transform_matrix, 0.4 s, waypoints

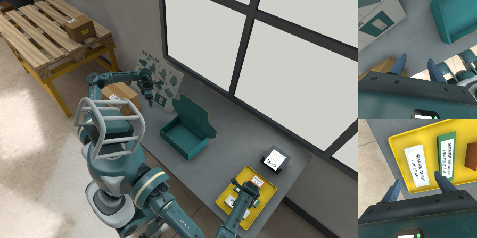R 341 -512 81, 1 0 -100, 100 -1 1, 85. L 433 247 189, -1 -9 -100, -67 -74 7, 55. Base. Camera -117 -547 1234, 43 43 -79, 70 -71 -1
right matrix: 0.011 1.000 0.008 0.341 1.000 -0.011 -0.002 -0.512 -0.002 0.008 -1.000 0.081; gripper: 0.085
left matrix: 0.742 -0.670 -0.014 0.433 -0.668 -0.739 -0.086 0.247 0.048 0.073 -0.996 0.189; gripper: 0.055
base: 0.000 0.000 0.000

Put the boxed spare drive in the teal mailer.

right matrix: 0.007 1.000 0.011 0.342 1.000 -0.007 -0.002 -0.512 -0.002 0.011 -1.000 0.070
left matrix: 0.743 -0.670 -0.014 0.432 -0.668 -0.739 -0.086 0.248 0.048 0.073 -0.996 0.190
